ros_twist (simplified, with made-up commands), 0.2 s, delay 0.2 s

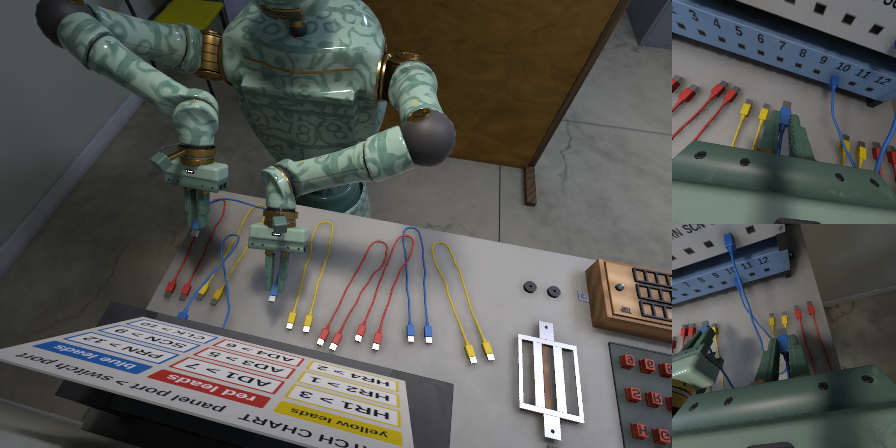R 522 -117 161, 58 0 -82, -3 -100 -2, 14. L 593 60 85, 77 7 -64, 9 -100 0, 14. Base. Camera 904 270 805, -55 -14 -82, -22 97 -2

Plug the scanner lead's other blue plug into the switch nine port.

right_twist: {linear: {x: 0.202, y: -0.082, z: 0.020}, angular: {x: 0.00, y: -0.29, z: 0.00}}
right_gripper: {position: 0.000}
left_twist: {linear: {x: 0.079, y: -0.068, z: 0.163}, angular: {x: 0.01, y: 0.00, z: -0.17}}
left_gripper: {position: 0.000}
cmd_vel: {linear: {x: 0.000, y: 0.000}, angular: {z: 0.00}}
